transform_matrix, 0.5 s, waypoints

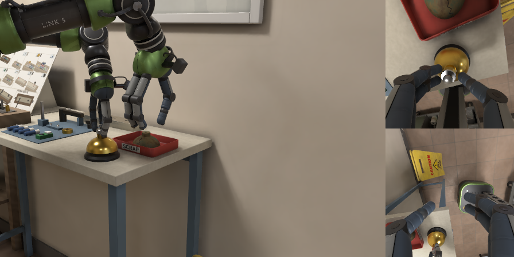R 456 -372 1036, -7 0 -100, -99 -14 7, 50, tips 0 -34 145, 12 33 146, -12 33 147. L 495 -117 960, 3 10 -99, -27 -96 -10, 28, tips 0 23 146, 12 -21 147, -12 -22 147. Base. Camera 12 -927 1196, 70 68 -24, 70 -71 4
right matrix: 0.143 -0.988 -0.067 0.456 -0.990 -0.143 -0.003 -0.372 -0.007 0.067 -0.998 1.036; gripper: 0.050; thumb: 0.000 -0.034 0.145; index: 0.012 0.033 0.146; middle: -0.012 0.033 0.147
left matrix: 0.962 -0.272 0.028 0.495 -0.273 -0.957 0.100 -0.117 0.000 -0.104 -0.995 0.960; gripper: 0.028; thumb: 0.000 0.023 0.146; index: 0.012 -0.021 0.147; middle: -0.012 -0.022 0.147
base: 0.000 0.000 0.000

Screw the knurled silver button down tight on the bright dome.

left matrix: 0.884 -0.465 0.052 0.494 -0.468 -0.878 0.100 -0.117 -0.001 -0.112 -0.994 0.959; gripper: 0.005; thumb: 0.000 0.013 0.143; index: 0.012 -0.012 0.145; middle: -0.012 -0.014 0.145
